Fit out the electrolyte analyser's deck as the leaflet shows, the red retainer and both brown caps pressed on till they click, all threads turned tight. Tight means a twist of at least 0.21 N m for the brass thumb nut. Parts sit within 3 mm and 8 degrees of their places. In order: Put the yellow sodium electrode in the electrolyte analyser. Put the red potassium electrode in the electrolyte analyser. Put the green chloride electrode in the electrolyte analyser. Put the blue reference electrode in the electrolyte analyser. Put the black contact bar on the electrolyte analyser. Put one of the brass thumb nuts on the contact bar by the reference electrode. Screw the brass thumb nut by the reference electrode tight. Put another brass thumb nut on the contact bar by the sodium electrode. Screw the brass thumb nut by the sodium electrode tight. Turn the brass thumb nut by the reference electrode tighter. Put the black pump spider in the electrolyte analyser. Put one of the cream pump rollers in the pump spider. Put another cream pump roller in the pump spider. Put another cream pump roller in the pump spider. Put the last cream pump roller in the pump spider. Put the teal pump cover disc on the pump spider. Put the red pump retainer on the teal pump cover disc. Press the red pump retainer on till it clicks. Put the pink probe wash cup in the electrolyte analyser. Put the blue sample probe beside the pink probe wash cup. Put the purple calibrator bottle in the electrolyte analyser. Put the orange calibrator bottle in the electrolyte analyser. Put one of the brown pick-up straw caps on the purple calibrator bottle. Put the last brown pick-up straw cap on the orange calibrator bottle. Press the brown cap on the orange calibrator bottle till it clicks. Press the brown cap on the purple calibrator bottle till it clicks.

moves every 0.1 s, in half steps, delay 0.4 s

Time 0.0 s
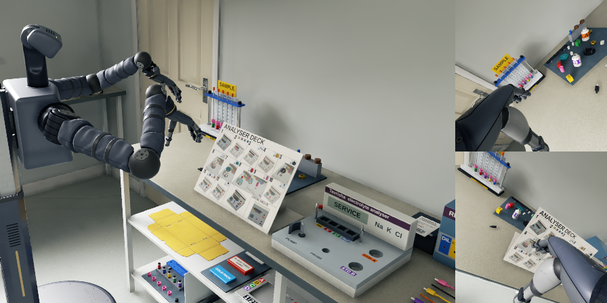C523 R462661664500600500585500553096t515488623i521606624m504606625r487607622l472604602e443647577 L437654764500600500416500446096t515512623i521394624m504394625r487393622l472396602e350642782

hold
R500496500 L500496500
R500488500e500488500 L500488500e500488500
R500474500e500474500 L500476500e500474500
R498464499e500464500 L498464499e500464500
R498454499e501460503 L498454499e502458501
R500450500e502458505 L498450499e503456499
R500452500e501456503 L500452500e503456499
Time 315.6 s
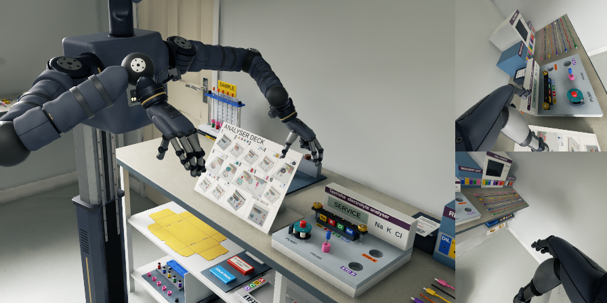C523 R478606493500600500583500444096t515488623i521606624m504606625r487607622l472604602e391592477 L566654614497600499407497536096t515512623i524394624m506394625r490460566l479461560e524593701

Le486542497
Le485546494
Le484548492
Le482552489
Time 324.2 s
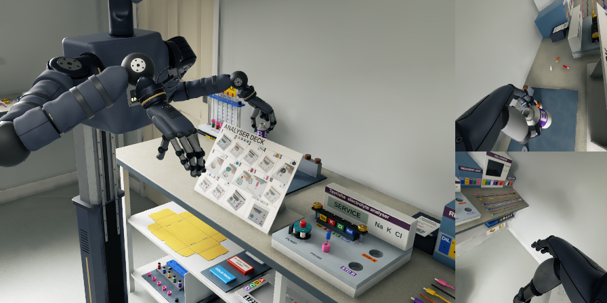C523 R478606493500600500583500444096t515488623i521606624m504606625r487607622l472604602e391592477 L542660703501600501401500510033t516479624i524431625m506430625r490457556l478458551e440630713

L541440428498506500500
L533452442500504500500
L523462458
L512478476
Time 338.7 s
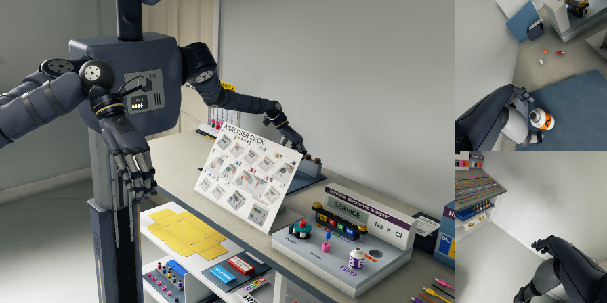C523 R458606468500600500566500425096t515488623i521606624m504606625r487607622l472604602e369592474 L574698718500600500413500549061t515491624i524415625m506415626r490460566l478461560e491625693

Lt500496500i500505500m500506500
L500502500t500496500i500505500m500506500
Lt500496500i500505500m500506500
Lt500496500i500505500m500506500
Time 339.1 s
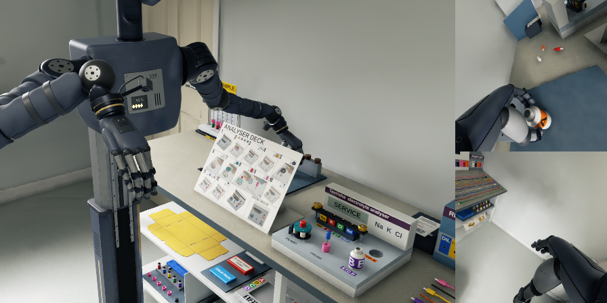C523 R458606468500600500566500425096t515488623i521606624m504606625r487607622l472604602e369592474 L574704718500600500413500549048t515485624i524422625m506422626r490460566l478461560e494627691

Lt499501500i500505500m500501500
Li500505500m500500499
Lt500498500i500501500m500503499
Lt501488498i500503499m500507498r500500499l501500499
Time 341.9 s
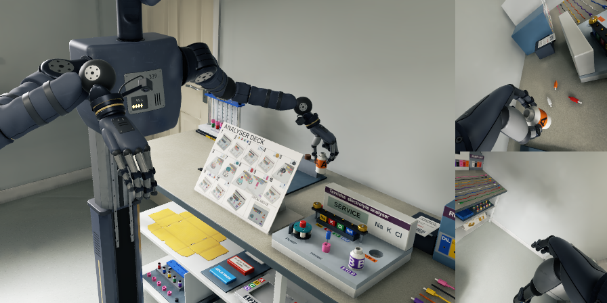C523 R458606468500600500566500425096t515488623i521606624m504606625r487607622l472604602e369592474 L600680674500600501407499537033t516480624i524432625m507431625r490458556l478459551e500618696

L538458382498486499500
L534460382500486500500
L529462384500488500500
L524466389500488500500
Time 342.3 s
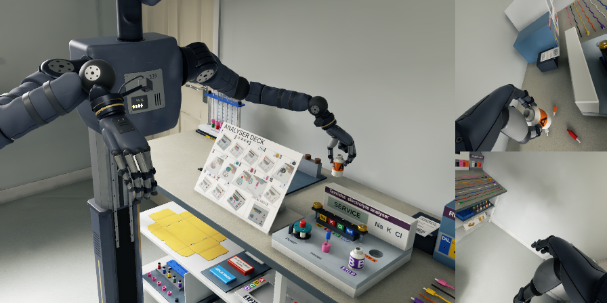C523 R458606468500600500566500425096t515488623i521606624m504606625r487607622l472604602e369592474 L609672652500600501404499528033t516480624i524432625m507431625r490458556l478459551e513617691

L521476394498488499500
L519488395498488499500
L517496389498488499500
L515498379500490500500
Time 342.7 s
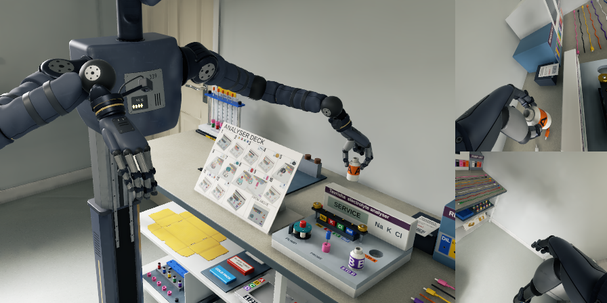C523 R458606468500600500566500425096t515488623i521606624m504606625r487607622l472604602e369592474 L617663624500600501402500518033t516480624i524432625m507431625r490458556l478459551e529613682

L513500371500490500500
L508506367498490499500
L505526377498490499500
L501558394501492498500
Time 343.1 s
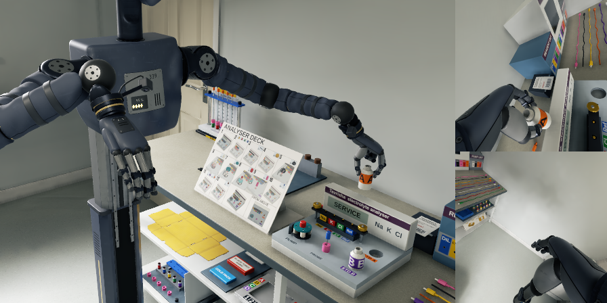C523 R458606468500600500566500425096t515488623i521606624m504606625r487607622l472604602e369592474 L621661602500600501400500509033t516480624i524432625m507431625r490458556l478459551e541616666

L499584414501494498500
L499598432498496499500
L500594448
L497580462498498499500
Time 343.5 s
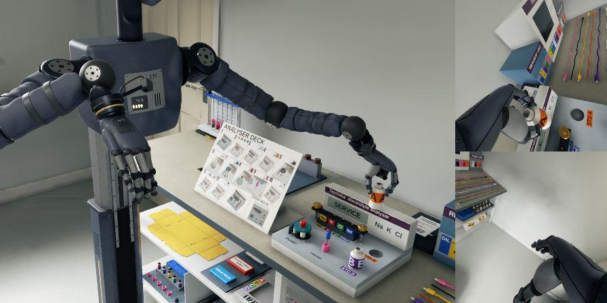C523 R458606468500600500566500425096t515488623i521606624m504606625r487607622l472604602e369592474 L623665575499600501400499502033t516480624i524432625m507431625r490458556l478459551e546625640

L499560477
L498540490
L499522497
L499510502
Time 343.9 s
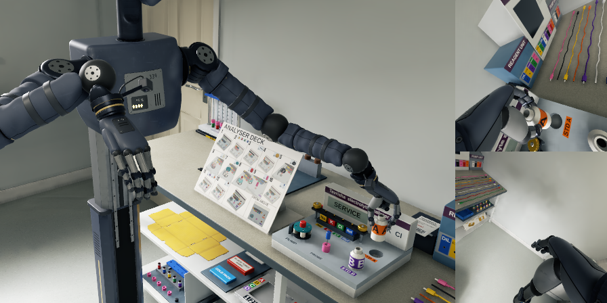C523 R458606468500600500566500425096t515488623i521606624m504606625r487607622l472604602e369592474 L623684561499600501400499499033t516480624i524432625m507431625r490458556l478459551e544630621

hold
hold
hold
L498500499501500498500
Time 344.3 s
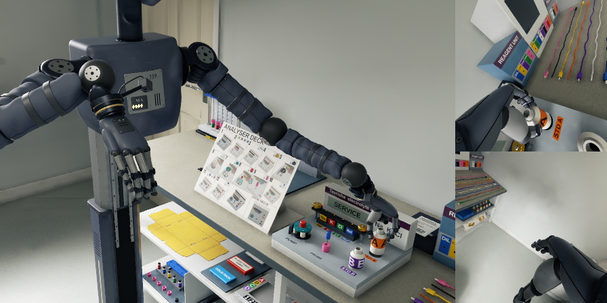C523 R458606468500600500566500425096t515488623i521606624m504606625r487607622l472604602e369592474 L623692558500600501400500498033t516480624i524432625m507431625r490458556l478459551e542632615

L498502499
L496506498501500498500
L497508501
L499510502
L500510500
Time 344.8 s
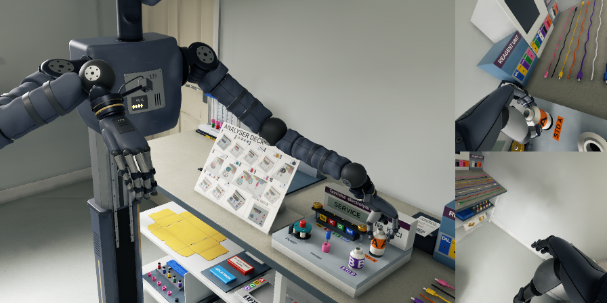C523 R458606468500600500566500425096t515488623i521606624m504606625r487607622l472604602e369592474 L623692559500600501400500498033t516480624i524432625m507431625r490458556l478459551e542632615

L500510500
L500510500
L500510500
L500510500
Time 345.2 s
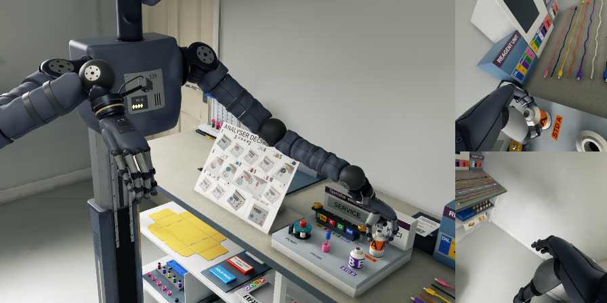C523 R458606468500600500566500425096t515488623i521606624m504606625r487607622l472604602e369592474 L622694558501600501400501498033t516480624i524432625m507431625r490458556l478459551e541632615

L500508500
L500506500
hold
hold
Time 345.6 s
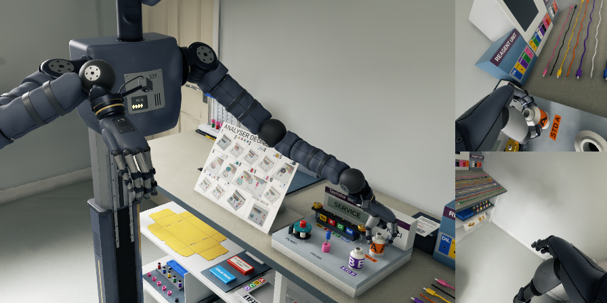C523 R458606468500600500566500425096t515488623i521606624m504606625r487607622l472604602e369592474 L623697558501600501400501498033t516480624i524432625m507431625r490458556l478459551e541633614

hold
Lt501488498i499505499m500507498
Lt500499500i500501500m500501500
Lt500501500i500499500m500499500
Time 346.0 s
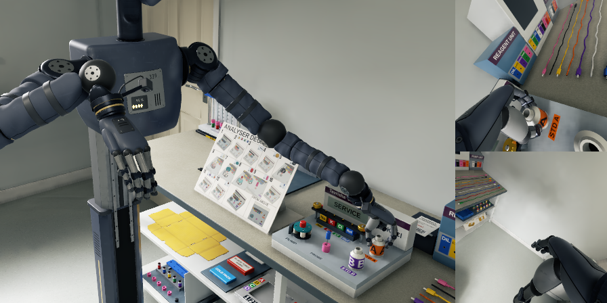C523 R458606468500600500566500425096t515488623i521606624m504606625r487607622l472604602e369592474 L623698558501600501400501498033t516480624i524432625m507431625r490458556l478459551e541633613

L500496500t500502500i500497500m500497500
L500484500t500503500i500496500m500496500
L499470502t500506500i500490500m500491500r500501502l500501501
L497448505t499508500i500489500m500490500r500500504l500501503
L497430514500498500500t499504500r500501503l500501503
L493418544500494500500t499500500r500501506l501501506e514488564
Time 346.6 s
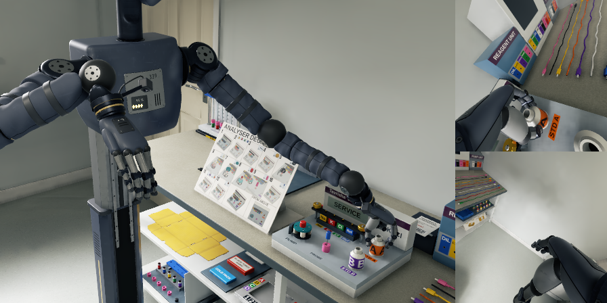C523 R458606468500600500566500425096t515488623i521606624m504606625r487607622l472604602e369592474 L623698558501600501400501498038t516483625i524430626m507429626r490458556l478459551e541633613

L487418577500492500500t500498500l501501504e513488592
L482430604499488502500r500501504l500500503
L479450620499486502500r500500502l500500502
L478472628501484503500r500500502
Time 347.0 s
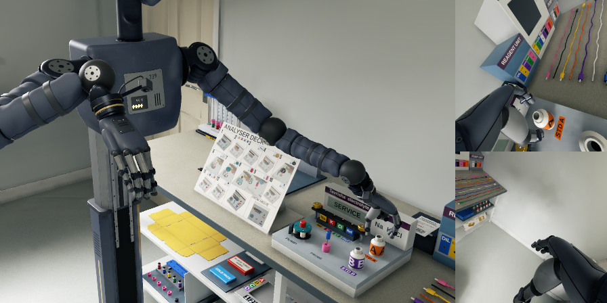C523 R458606468500600500566500425096t515488623i521606624m504606625r487607622l472604602e369592474 L622690559501600501400501498054t515489625i524420626m507420626r490458559l478460553e542632618

L478492633501482503500
L478500633499480502500l500500501
L477500632500480500500
L477500632502478501500e468454601
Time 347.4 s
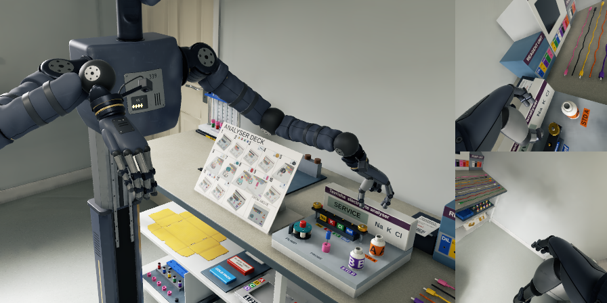C523 R458606468500600500566500425096t515488623i521606624m504606625r487607622l472604602e369592474 L619674576501600501400501491055t515488625i524418626m507418626r490460564l478461558e543630640

L477502632502478501500e466452593
L478504633499478502500e455462583
L477508632499478502500
L477512632502476501500
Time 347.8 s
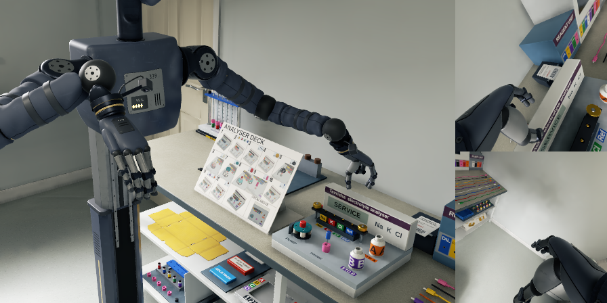C523 R458606468500600500566500425096t515488623i521606624m504606625r487607622l472604602e369592474 L614672607501600501403501476054t515488625i524418626m507418626r490460566l478461559e537625663

L477518632502476501500
L477522632502478501500
L477522632500478500500e438506533
L478522630500478500500e444502530
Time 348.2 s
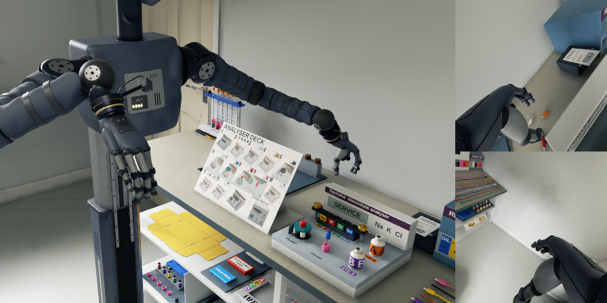C523 R458606468500600500566500425096t515488623i521606624m504606625r487607622l472604602e369592474 L609673635500600500408500461054t515488625i524418626m507418626r490460566l478461559e527617681

L478522630502478501500e450502523
L478520630503478499500e455502517
L478520630501480498500e460500516
L478522630500482500500e469498513
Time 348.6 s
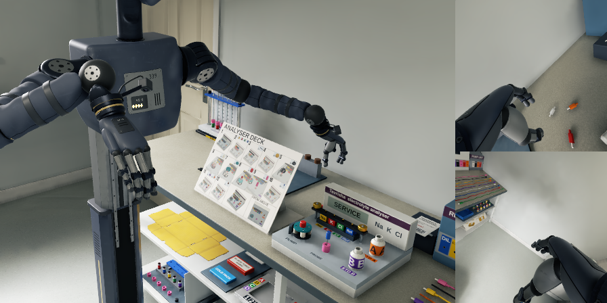C523 R458606468500600500566500425096t515488623i521606624m504606625r487607622l472604602e369592474 L605676660500600500415500448054t515488625i524418626m507418626r490460566l478461559e513618690

L477522628500482500500e478498509
L479522622501484498500e486496506
L480526613503486499500
L484530591502488501500
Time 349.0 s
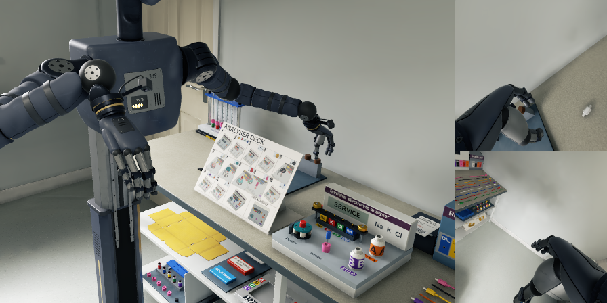C523 R458606468500600500566500425096t515488623i521606624m504606625r487607622l472604602e369592474 L600681691500600500425500434054t515488625i524418626m507418626r490460566l478461559e503618694

L488532566500492500500
L494530537
L498522517
L500512504
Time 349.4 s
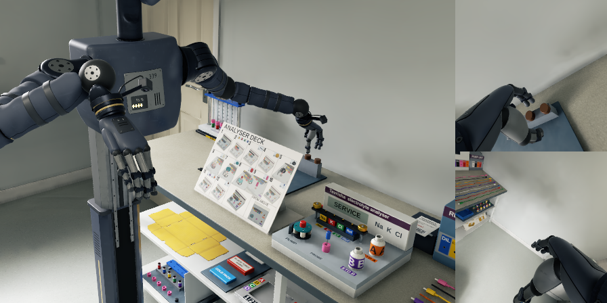C523 R458606468500600500566500425096t515488623i521606624m504606625r487607622l472604602e369592474 L595686717500600500433500425054t515488625i524418626m507418626r490460566l478461559e500618696

hold
hold
hold
L499508502500496500500t500495500i499505500m500506500
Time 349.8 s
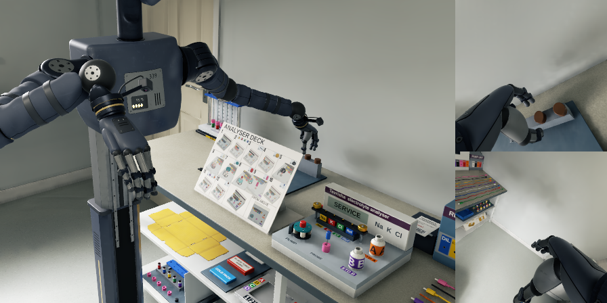C523 R458606468500600500566500425096t515488623i521606624m504606625r487607622l472604602e369592474 L593692727500600499436500423054t515488625i524418626m507418626r490460566l478461559e502619694

L501518503
L502524501i500505500m500506500
L500526500t500496500i500506500m500506500
L500520500502498501500t500496500i500506500m500506500
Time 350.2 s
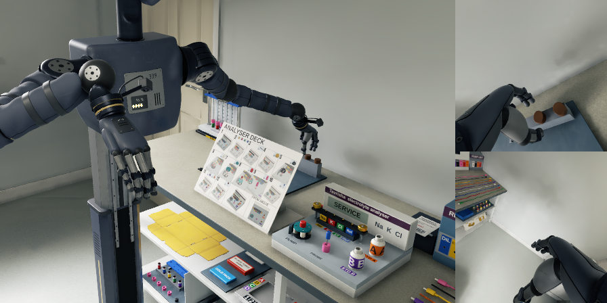C523 R458606468500600500566500425096t515488623i521606624m504606625r487607622l472604602e369592474 L593693727500600500436500423054t515488625i524418626m507418626r490460566l478461559e502620694

L500514500t500496500i500506500m500506500
Lt500496500i500506500m500506500
Lt500495500i500506500m500506500
Lt500495500i500506500m500507500
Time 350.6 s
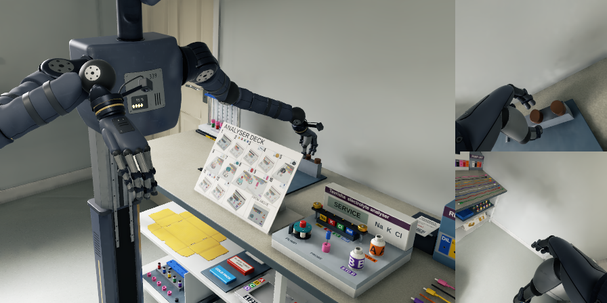C523 R458606468500600500566500425096t515488623i521606624m504606625r487607622l472604602e369592474 L594697728500600500438500422043t515483625i524425626m507426626r490460566l478461559e504622692

Lt500495500i500506500m500507500
Lt499495500i500506500m500507500
Lt500498499i500502499m500503498
Lt501490497i499505498m499506496r500500499l501500499
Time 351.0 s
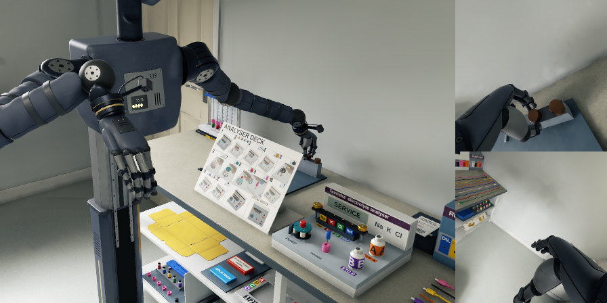C523 R458606468500600500566500425096t515488623i521606624m504606625r487607622l472604602e369592474 L594699728500600501438500421028t515477625i524434626m507434626r490460566l478461559e504623691

Lt502482495i499508497m499510495r500500497l501500497
L498498499t502477493i498511496m499512494
L498486499t503479494m499513495r500500497l501500497
L500470500t503479494i498511497r500500497l501500498
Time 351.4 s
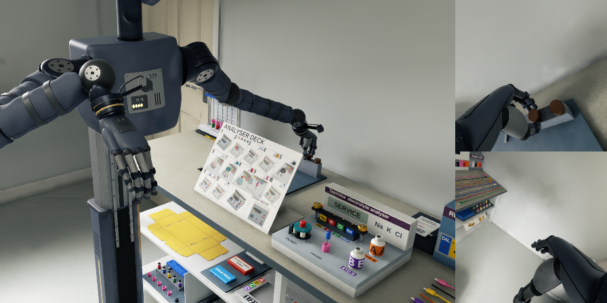C523 R458606468500600500566500425096t515488623i521606624m504606625r487607622l472604602e369592474 L594699728500600501438500421023t515475625i524437626m507437627r490460566l478461559e504623691

L500448500t502485496i499507498m500507497l501500498
L500426500m500506498r500500497l500500498e481464528
L501400498l500500498e476472524
L506386489500502500500t502483495i498509497m499508497r500499497l500500498e481492510
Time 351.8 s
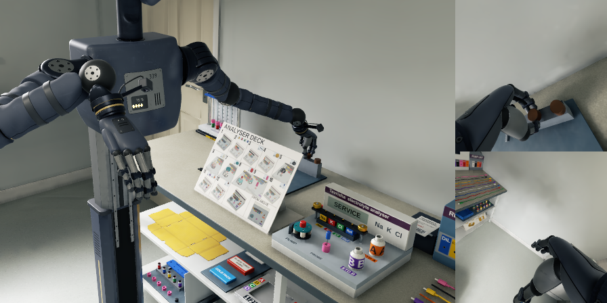C523 R458606468500600500566500425096t515488623i521606624m504606625r487607622l472604602e369592474 L593698728500600501438500421019t515472624i524438625m506439625r490460563l479461556e504622692

L527404460500506500500t502481495i498510497m499510496l500499498e505506496
L556434423500510500500t502479493i498511496m499510495e538500488
L572462400500512500500r499499498e556492484
L575480390499514502500t501486496i499508497m500507497l500499499e562490480
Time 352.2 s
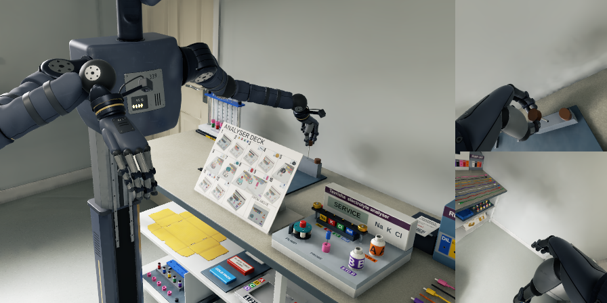C523 R458606468500600500566500425096t515488623i521606624m504606625r487607622l472604602e369592474 L594680727500600501438500421019t515473624i524438625m506439626r490460559l479460553e500617696

L571488386499516502500t501484495i499509497r500499499e564490477
L564488385500518500500t502481495i498510497m500508497r500498499l500499499e560488475
L556488383500520500500t502479494i498511497m500509496e559484474
L551488380500520500500e559480472
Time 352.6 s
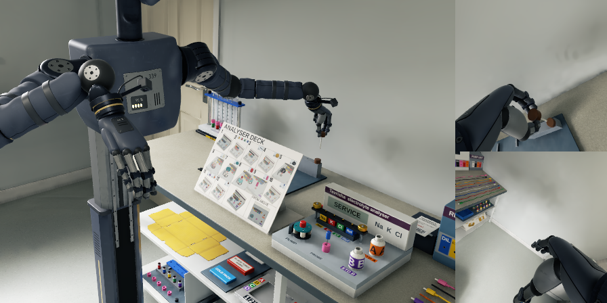C523 R458606468500600500566500425096t515488623i521606624m504606625r487607622l472604602e369592474 L605667711500600501432501426018t515472624i524438625m505440625r490459557l479459552e505616695

L548488376498522499500e558478471
L545488375498524499500
L539488374500524500500
L531486372500524500500
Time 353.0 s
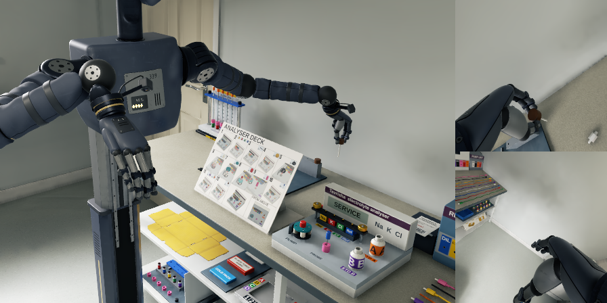C523 R458606468500600500566500425096t515488623i521606624m504606625r487607622l472604602e369592474 L618665686499600501423500436018t515472624i524438625m506440625r490457556l478458551e519614689

L524486371497524501500
L516488369497524501500
L510488368498526499500
L504490367500526500500
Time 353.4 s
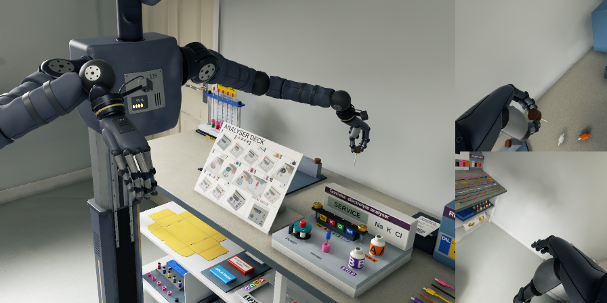C523 R458606468500600500566500425096t515488623i521606624m504606625r487607622l472604602e369592474 L627662659500600502413501450018t515472624i524438626m506440625r490457556l478458551e531609682

L497488368500526500500t502482495i498510497m500508497
L490488367498526499500t502485496i498509497m500507497
L483488367498524499500t501486496m500506497
L478490369500524500500
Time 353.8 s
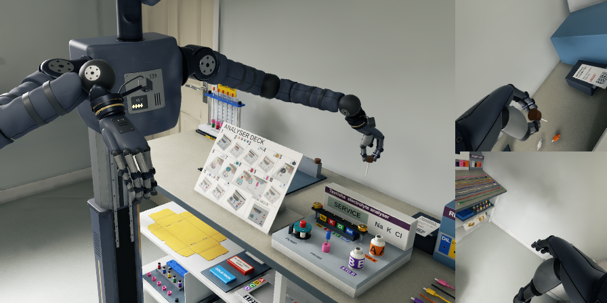C523 R458606468500600500566500425096t515488623i521606624m504606625r487607622l472604602e369592474 L631660631500600501406500466018t515472624i524438626m506440625r490457556l478458551e541608672

L470498372500522500500t501485496i499508497
L464506373499522502500
L461514376497520501500
L457522379498520499500
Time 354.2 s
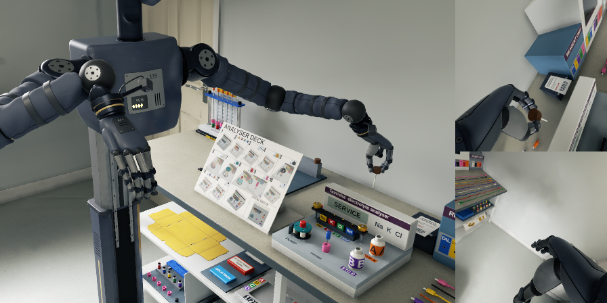C523 R458606468500600500566500425096t515488623i521606624m504606625r487607622l472604602e369592474 L628657603500600501401500484019t515473624i524438626m506439625r490457556l478458551e546616658

L449526381500518500500
L445526384500516500500e494520429
L444528390500514500500e492518433
L446532400498514499500e488518437
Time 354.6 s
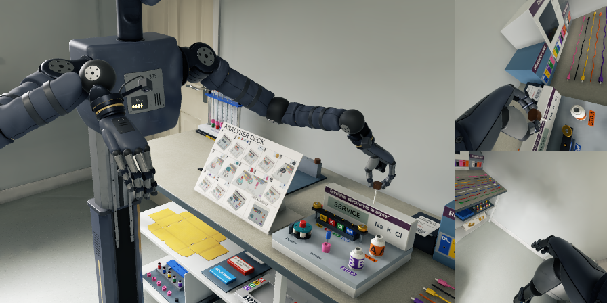C523 R458606468500600500566500425096t515488623i521606624m504606625r487607622l472604602e369592474 L621659576500600501400500500019t515473624i524438625m506439625r490457556l478458551e548622642

L455536422498510499500
L468536445500506500500
L480532469
L491524486
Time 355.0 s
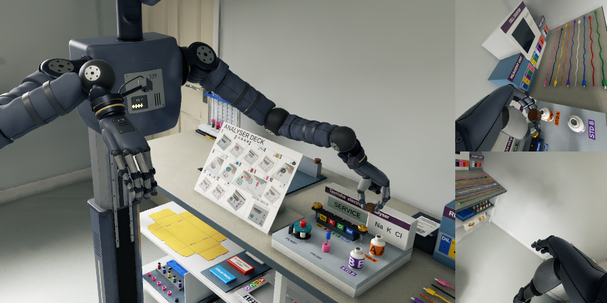C523 R458606468500600500566500425096t515488623i521606624m504606625r487607622l472604602e369592474 L611664555500600502401500510019t515473624i524438625m506439625r490457556l478458551e546627627

L498514499
hold
hold
hold
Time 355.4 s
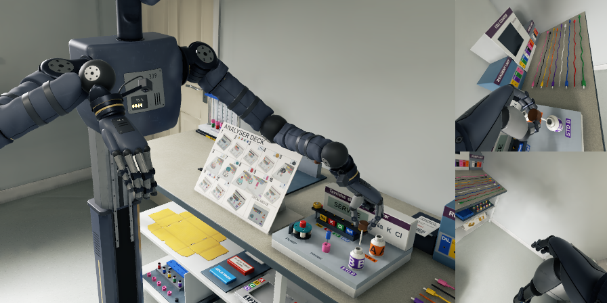C523 R458606468500600500566500425096t515488623i521606624m504606625r487607622l472604602e369592474 L603671541500600502401500516019t515473624i524438625m506439625r490457556l478458551e543630618

L496500503498500499500
L495504504496500495500t503485496i498509497m500506498
L498518504
L499532502
L500546500
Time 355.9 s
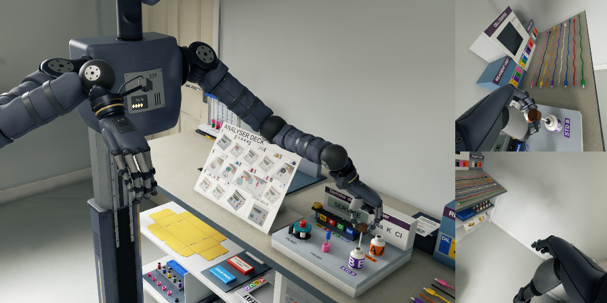C523 R458606468500600500566500425096t515488623i521606624m504606625r487607622l472604602e369592474 L603673541500600501401500515019t515473624i524438625m506439625r490457556l478458551e543631617

L500552500
L500544500
L500532500
L500520500
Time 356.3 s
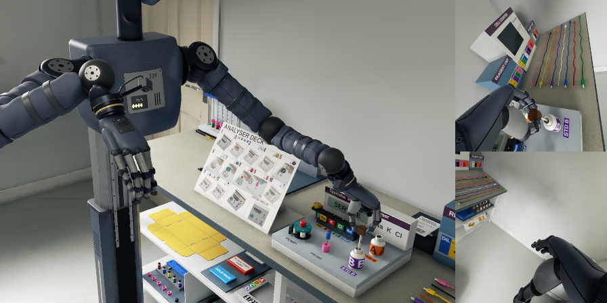C523 R458606468500600500566500425096t515488623i521606624m504606625r487607622l472604602e369592474 L602677542502600499401502515019t516473624i524438625m507439625r490457556l478458551e541633619

L497510501
hold
L500500500
hold
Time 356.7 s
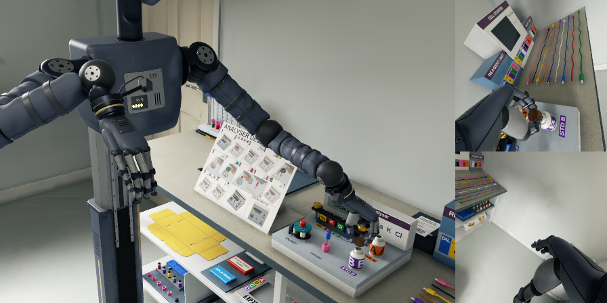C523 R458606468500600500566500425096t515488623i521606624m504606625r487607622l472604602e369592474 L603686542502600500401502515020t516473624i524438625m507439626r490457556l478458551e539635618

Lt500484496
hold
L500500500
L500504500
L500508500
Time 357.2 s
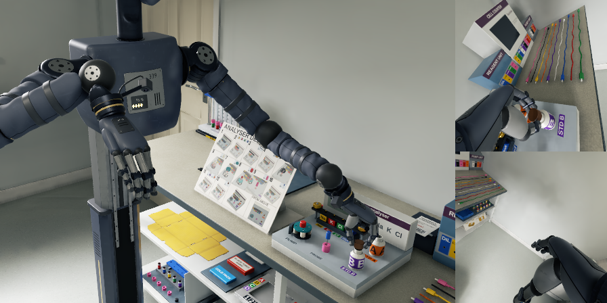C523 R458606468500600500566500425096t515488623i521606624m504606625r487607622l472604602e369592474 L602688542502600500401502515020t516473624i524438625m507439626r490457556l478458551e539635618

L500510500
L500510500
L499512502
L499512502
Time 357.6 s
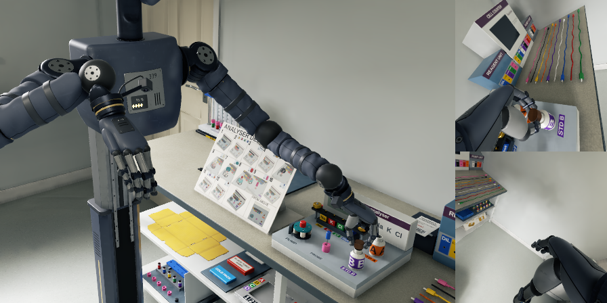C523 R458606468500600500566500425096t515488623i521606624m504606625r487607622l472604602e369592474 L602688542502600500401502515020t515474624i524438625m507439626r490457556l478458551e539635618

L500510500
hold
hold
L500500500
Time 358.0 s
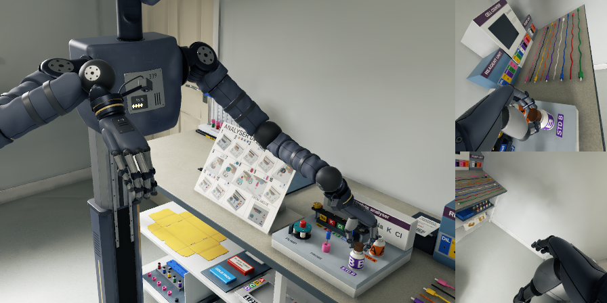C523 R458606468500600500566500425096t515488623i521606624m504606625r487607622l472604602e369592474 L602690542502600500401502515020t515474624i524438625m507439626r490457556l478458551e538636617

hold
hold
L499498502t501492498i499504499m500503499
Lt499500500i500501500m500501500
L500498500t500502500i500499500m500499500
